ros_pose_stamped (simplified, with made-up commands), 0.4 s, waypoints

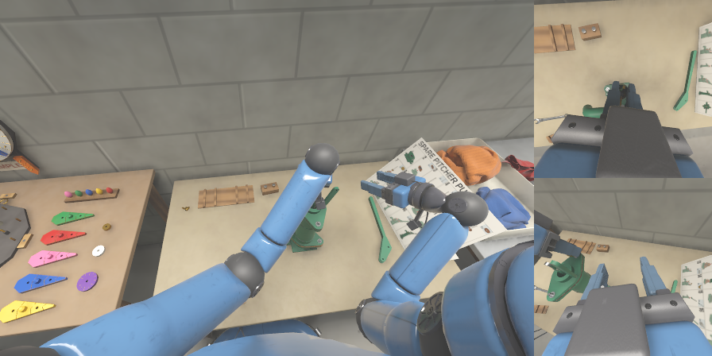R 475 -376 341, 79 36 -50, 42 -91 0, 60. L 518 -196 289, 36 -9 -93, -25 -97 0, 15. Base. Camera 106 -9 856, 63 -7 -78, -11 -99 0
right_pose: {position: {x: 0.4748, y: -0.3756, z: 0.3411}, orientation: {x: -0.845, y: -0.188, z: -0.489, w: 0.106}}
right_gripper: {position: 0.0596}
left_pose: {position: {x: 0.5184, y: -0.1956, z: 0.2890}, orientation: {x: 0.974, y: -0.123, z: 0.189, w: 0.024}}
left_gripper: {position: 0.0150}
base: {forward: 0.0000, left: 0.0000, turn_left: 0.000}

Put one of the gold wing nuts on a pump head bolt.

right_pose: {position: {x: 0.4748, y: -0.3753, z: 0.3411}, orientation: {x: -0.845, y: -0.188, z: -0.489, w: 0.106}}
right_gripper: {position: 0.0590}
left_pose: {position: {x: 0.5186, y: -0.1956, z: 0.2876}, orientation: {x: 0.971, y: -0.144, z: 0.189, w: 0.028}}
left_gripper: {position: 0.0102}
base: {forward: 0.0000, left: 0.0001, turn_left: 0.000}
